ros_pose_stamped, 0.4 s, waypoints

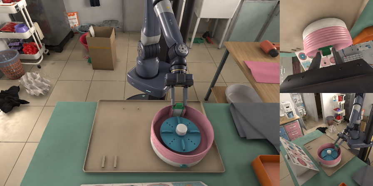R 358 334 126, 69 45 -57, -55 84 -1, 39. Base. Camera 835 447 652, -59 -38 -71, -56 83 2
pose: {position: {x: 0.3579, y: 0.3337, z: 0.1262}, orientation: {x: -0.253, y: 0.848, z: 0.130, w: 0.447}}
gripper: {position: 0.0387}
base: {forward: 0.0000, left: 0.0000, turn_left: 0.000}

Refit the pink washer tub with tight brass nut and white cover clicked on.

pose: {position: {x: 0.3529, y: 0.3300, z: 0.1414}, orientation: {x: -0.257, y: 0.859, z: 0.123, w: 0.425}}
base: {forward: 0.0002, left: 0.0000, turn_left: 0.000}
